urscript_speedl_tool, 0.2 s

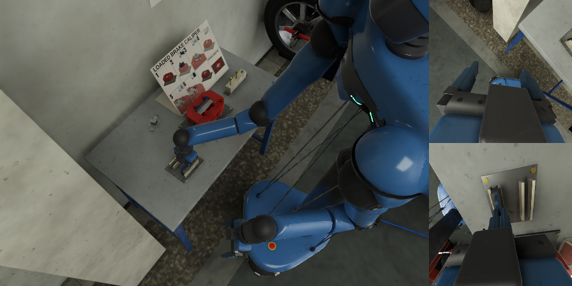R -143 1211 560, 0 100 0, -79 0 61, 5. L 21 1071 193, -48 88 1, 2 0 100, 94. Base. Camera 1274, -2 88 48, 100 2 0

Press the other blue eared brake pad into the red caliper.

speedl(in_tool([0.000, 0.000, 0.000, 0.00, 0.00, 0.00]), a=5) # right
rq_move(255) # right
speedl(in_tool([0.000, 0.000, 0.000, 0.00, 0.00, 0.00]), a=5) # left
rq_move(0) # left
set_base([0.000, 0.000, 0.00])
